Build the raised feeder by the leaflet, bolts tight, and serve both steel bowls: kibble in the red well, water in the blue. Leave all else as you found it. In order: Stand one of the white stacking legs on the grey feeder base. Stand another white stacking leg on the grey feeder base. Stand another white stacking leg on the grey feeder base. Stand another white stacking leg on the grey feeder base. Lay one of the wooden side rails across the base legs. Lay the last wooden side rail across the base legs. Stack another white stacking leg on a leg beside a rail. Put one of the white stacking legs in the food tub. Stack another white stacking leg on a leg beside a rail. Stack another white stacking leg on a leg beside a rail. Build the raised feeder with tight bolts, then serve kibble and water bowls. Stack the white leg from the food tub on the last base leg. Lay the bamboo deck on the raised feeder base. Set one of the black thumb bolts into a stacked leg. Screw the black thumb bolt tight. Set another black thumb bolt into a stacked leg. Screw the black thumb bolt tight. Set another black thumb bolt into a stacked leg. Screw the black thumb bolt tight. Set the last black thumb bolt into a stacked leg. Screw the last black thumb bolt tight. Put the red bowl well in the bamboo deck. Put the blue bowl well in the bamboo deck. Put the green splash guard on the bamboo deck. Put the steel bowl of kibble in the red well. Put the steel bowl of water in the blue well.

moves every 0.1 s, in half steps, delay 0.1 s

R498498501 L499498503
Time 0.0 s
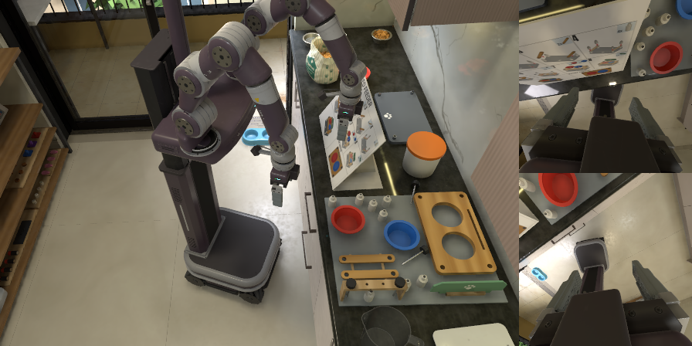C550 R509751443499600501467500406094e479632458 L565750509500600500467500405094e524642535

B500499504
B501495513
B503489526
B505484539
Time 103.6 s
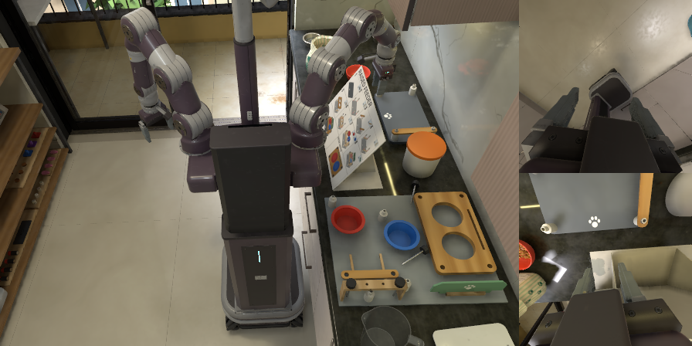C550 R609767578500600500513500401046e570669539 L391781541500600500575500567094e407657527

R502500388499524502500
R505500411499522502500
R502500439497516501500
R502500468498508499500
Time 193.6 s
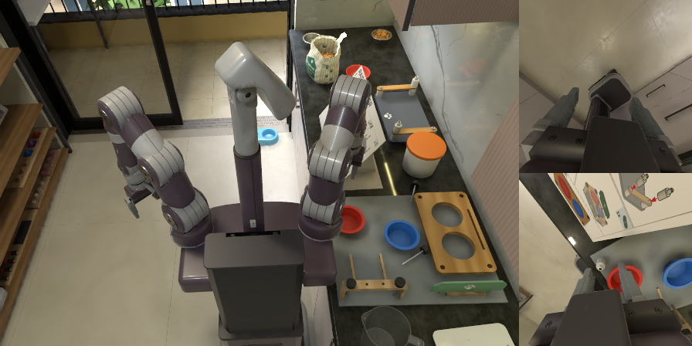C550 R564778479500600500595500468046e549661448 L394787456500600501575500567094e409663444

hold
hold
hold
hold
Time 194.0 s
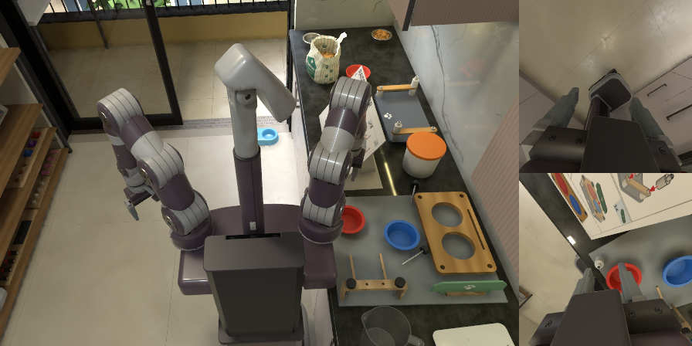C550 R564779478500600500595500468046e549661445 L394787455500600500575500567094e409663441

hold
R491512491500496500500
R482532487500490500500
R469554481500482500500
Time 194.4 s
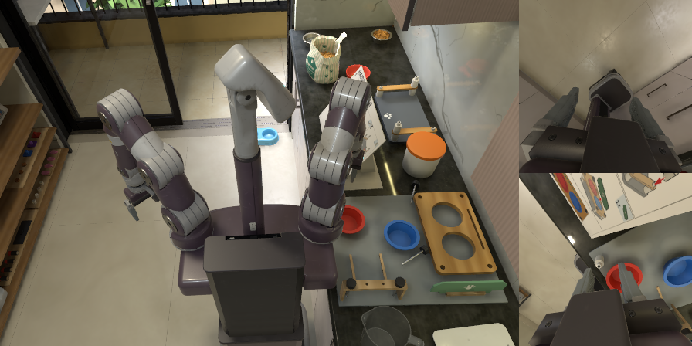C550 R563780477500600500595500470046e549662445 L394787455500600500575500567094e409663441

R462564477502476501500
R467552480502480501500
R479534483501486498500
R489516490
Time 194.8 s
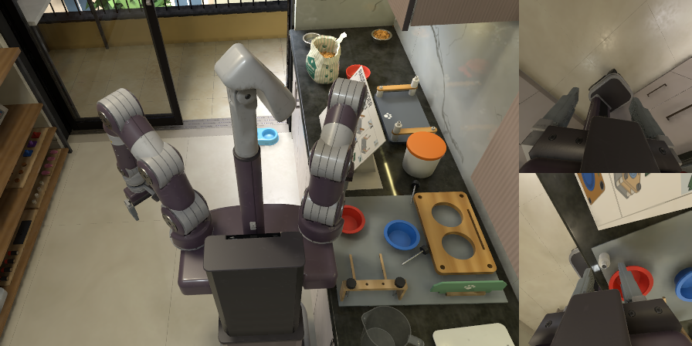C550 R556792473500600500599500484046e549668452 L394787455500600500575500567094e409663441

hold
hold
hold
R501518498501500503500
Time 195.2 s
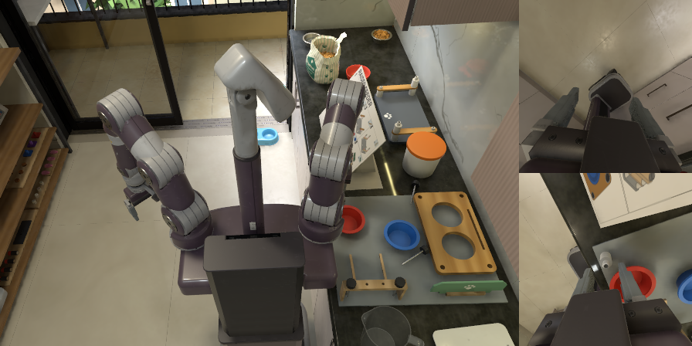C550 R555793473501600500599499485046e549669453 L394787455500600500575500567094e409663441

R501536498
R501550498
R499556497500498500500
R499550497
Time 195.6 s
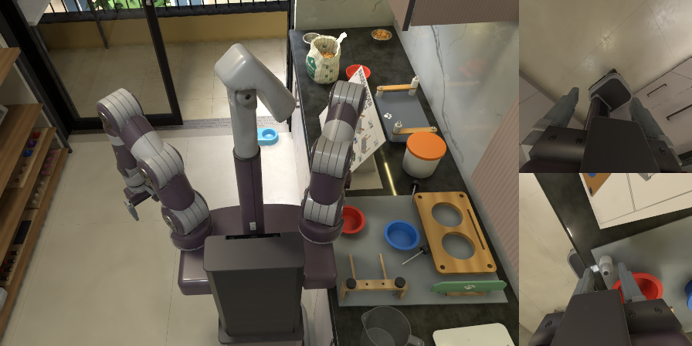C550 R555802472499600500599501485046e551674458 L394787455500600500575500567094e409663441

R499538497
R499520497
hold
R501498498
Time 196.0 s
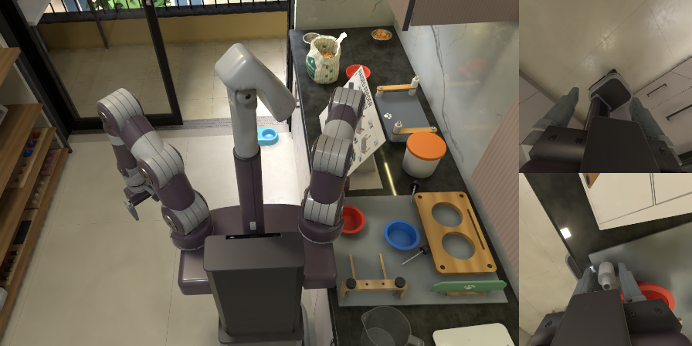C550 R555809472499600500599501486046e552682462 L394787455500600500575500567094e409663441

R501498498500500500460
R501498498500500500460
R501498498500500500460
hold
